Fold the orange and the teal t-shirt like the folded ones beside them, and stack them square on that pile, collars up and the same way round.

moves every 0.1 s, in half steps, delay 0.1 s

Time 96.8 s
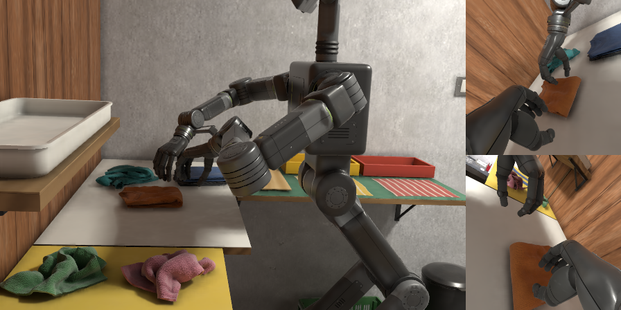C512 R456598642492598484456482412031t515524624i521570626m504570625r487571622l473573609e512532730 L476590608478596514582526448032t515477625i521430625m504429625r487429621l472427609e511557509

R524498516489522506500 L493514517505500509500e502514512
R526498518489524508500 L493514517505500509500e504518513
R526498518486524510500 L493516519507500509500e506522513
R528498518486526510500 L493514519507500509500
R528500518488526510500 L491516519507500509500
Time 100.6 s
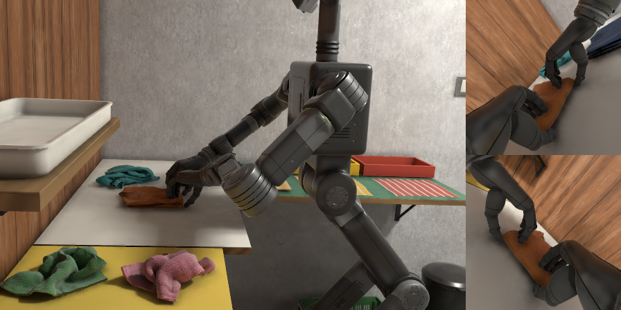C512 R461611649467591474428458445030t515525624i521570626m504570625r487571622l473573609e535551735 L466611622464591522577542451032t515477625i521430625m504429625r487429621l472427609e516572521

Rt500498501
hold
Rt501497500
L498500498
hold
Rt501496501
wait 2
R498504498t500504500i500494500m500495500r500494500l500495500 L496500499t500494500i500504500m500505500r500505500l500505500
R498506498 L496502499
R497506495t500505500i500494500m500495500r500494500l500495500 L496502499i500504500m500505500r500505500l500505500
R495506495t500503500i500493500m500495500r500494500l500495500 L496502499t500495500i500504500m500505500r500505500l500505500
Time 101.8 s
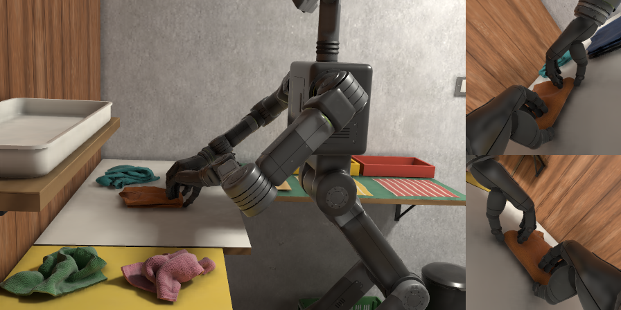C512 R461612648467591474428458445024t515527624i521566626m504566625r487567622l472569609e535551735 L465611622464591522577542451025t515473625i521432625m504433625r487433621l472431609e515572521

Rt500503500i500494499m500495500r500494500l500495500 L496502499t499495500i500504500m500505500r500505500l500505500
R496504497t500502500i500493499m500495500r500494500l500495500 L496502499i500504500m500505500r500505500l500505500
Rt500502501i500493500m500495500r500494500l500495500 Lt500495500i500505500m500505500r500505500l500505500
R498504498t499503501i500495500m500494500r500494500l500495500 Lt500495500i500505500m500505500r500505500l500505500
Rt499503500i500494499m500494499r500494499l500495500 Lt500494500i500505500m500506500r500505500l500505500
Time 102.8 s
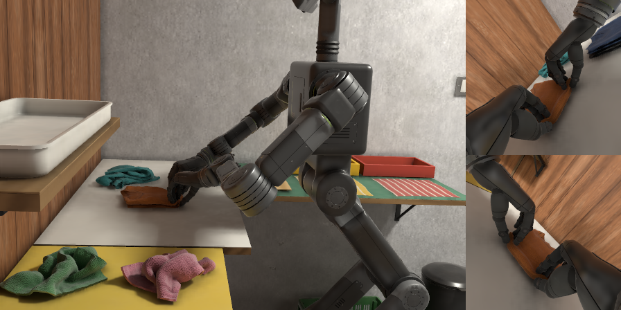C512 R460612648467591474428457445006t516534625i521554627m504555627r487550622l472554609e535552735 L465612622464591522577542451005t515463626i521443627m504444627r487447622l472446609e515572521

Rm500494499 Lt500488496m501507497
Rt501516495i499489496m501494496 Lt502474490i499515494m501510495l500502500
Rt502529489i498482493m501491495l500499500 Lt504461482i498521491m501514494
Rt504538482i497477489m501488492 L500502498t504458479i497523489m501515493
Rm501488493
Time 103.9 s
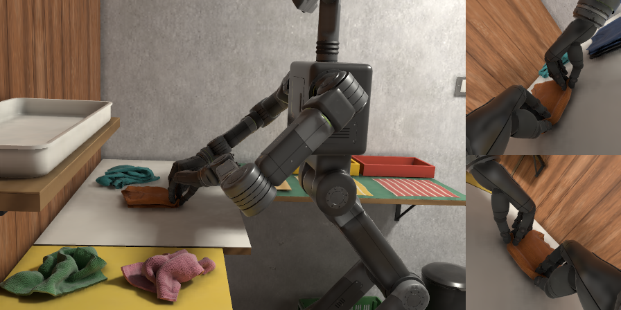C512 R460611648467590473428457445001t516536624i522553626m503553626r487547622l472549609e534551735 L464611622464591522577542451002t515462626i521445627m502445628r487452622l472451609e515572521

R490472498 L490472497
R490472498m502487494 L492472497e486482498
R492472499 L492472497e486482498
R492472499 L493474495e486484498
R492472499 L491472495e488484498
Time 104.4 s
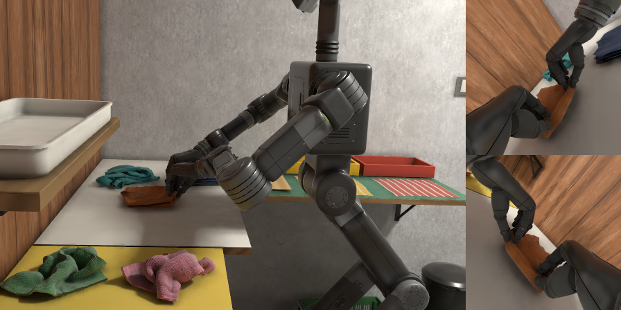C512 R457605648467591474428458445001t517536624i521552626m505552627r487547622l472549609e532547736 L462605622464591522577542451002t515462626i521445627m502445628r487452621l472451609e512568521

R490472497m499487493 L491472495e488484498
R492474497 L492476497e490486498
hold
R500494500t503536482 L500494498
hold
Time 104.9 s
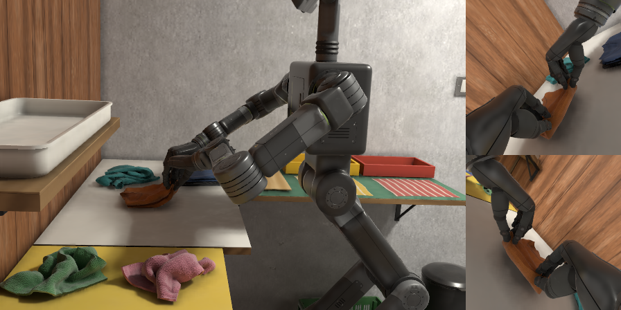C512 R455600647467591474428458445001t516537624i521552626m504552627r487547622l472549609e530544736 L460599621464591522577542451002t515462626i521445627m502445628r487452621l472451609e510565520

Ri497476489
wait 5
R486480496 L486480496
R472460496 L471460494
R464448495 L463448492
R466450495 L467450491500498500500
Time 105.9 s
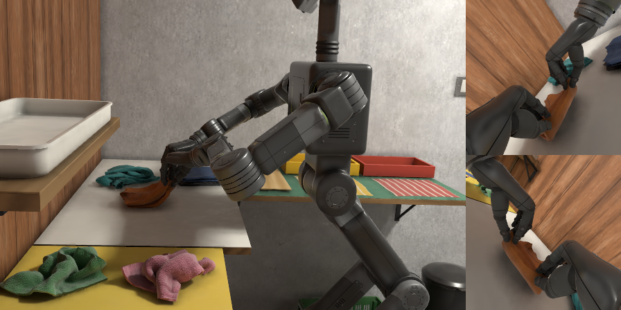C512 R452596647467591474428458445001t516536624i522552626m504552627r487547622l472549609e528542736 L457595621464591522577542452002t515462626i521445627m502445628r487452621l472451609e508562520

R469450493 L469450493e478462499
R470448495500498502500 L471450494e478462499
R472448496 L475448494e480464499
R474448496 L477448494e482466501
R476448496502498500500 L479448495500498500500e484466502
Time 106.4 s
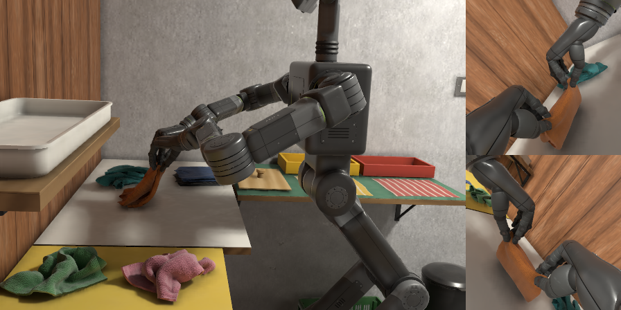C512 R444583646467590473429457444001t516536624i522552626m504552627r487547622l472549609e522537735 L449583620464591522577542452002t515462626i521445627m502445628r487452621l472451609e503553519

R476448496 L480450497500496500500e485468504
R478448497500498500500 L482450497e485470506
R480450497500496500500 L484448498500496500500e485470506
R480450497500494500500e484470496 L484448496500496500500e487470506
R480448497 L486448496500494500500e487470506
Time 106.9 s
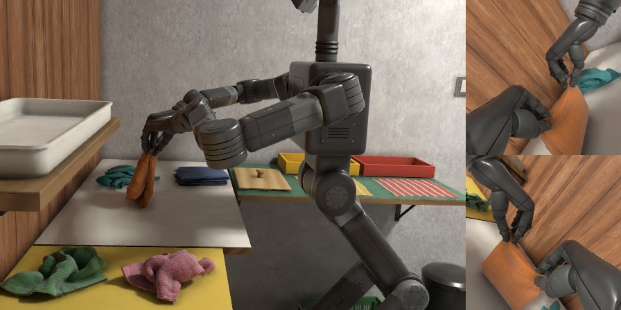C512 R438571645467591473430458443001t516536624i522552626m504552627r487547622l472549609e518531734 L443571619464591521578542454002t514462626i521445627m502445628r487452621l472451609e499545520

R482448497500496500500 L486448496500494502500e487470508
R484450498500494500500 L488450496500494502500e489474508
R484448498500492500500 L490448498500494500500e488472510
R486450498500492500500 L492452499500494500500e488470510
R492466497 L498468498500496500500
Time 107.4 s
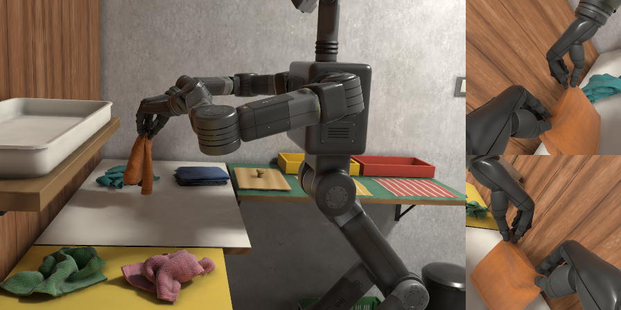C512 R433559644469591471433458439001t516536624i522552626m504552627r487547622l472549609e514525733 L439558619462591519580542458002t514462626i521445627m502445628r487452621l472451609e495538522

L501486496
hold
hold
hold
R502498500 L502498498
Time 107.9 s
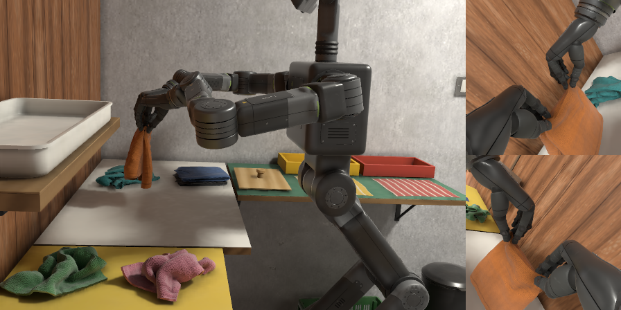C512 R431555644470591470434458438001t516536624i522552626m504552627r487547622l472549609e513524732 L439554619462591519581542459002t514462626i521445627m502445628r487452621l472451609e495535523

hold
hold
hold
hold
hold
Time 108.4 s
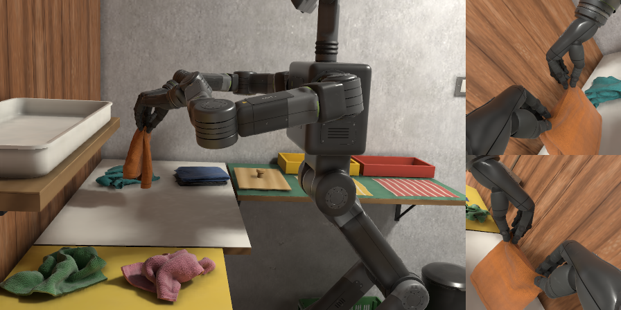C512 R431555644470591470434458438001t516537624i522552626m504552627r487547622l472549609e514524732 L439554619462591519581542459002t514462626i521445627m502445628r487452621l472451609e494535523

hold
hold
hold
hold
hold
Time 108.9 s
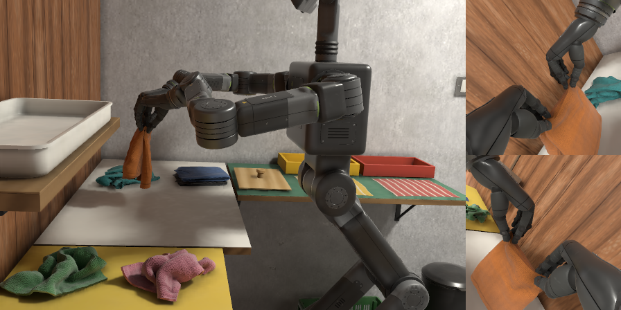C512 R431555644470591470434458438001t516537624i522552626m504552627r487547622l472549609e514524732 L439554619462591519581542459002t514462626i521445627m502445628r487452621l472451609e494535523

hold
hold
hold
hold
hold
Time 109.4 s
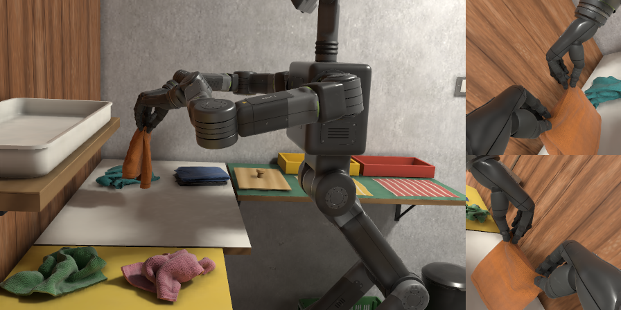C512 R431555644470591470434458438001t516537624i522552626m504552627r487547622l472549609e514524732 L439554619462591519581542459002t514462626i521445627m502445628r487452621l472451609e494535523

hold
hold
hold
hold
B500500499
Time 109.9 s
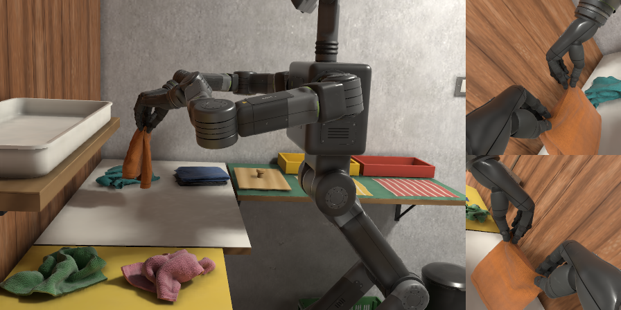C512 R431555644470591470434458438001t516537624i522552626m504552627r487547622l472549609e514524732 L439554619462591519581542459002t514462626i521445627m502445628r487452621l472451609e494535523

B500500493
B500500480
B500500466
B500500453
B500500444
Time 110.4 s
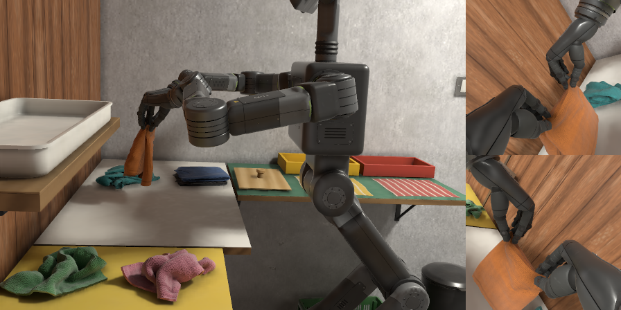C512 R434555654468591473430458443001t516537624i522552626m504552627r487547622l472549609e521524735 L440554628464591522578542453002t514462626i521445627m502445628r487452621l472451609e490535527

B500500435
B500500429
B500500427
B500500428
B500500431
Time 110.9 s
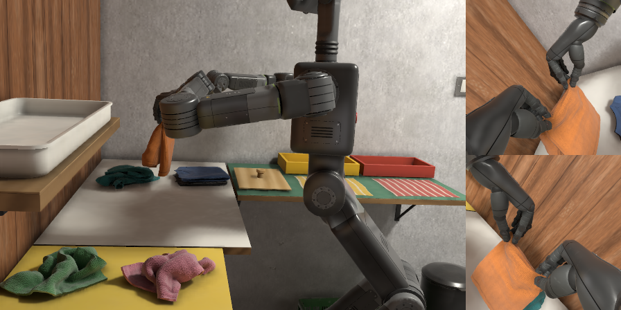C512 R451555687462591482417458463000t516537624i522552626m504552627r487547622l472549609e553524743 L449554661470591530563542435002t515462626i521445627m502445628r487453621l472451609e472535549

R501498496502500500500 B500500437
B500500446
B500500457
B500500469
B500500482
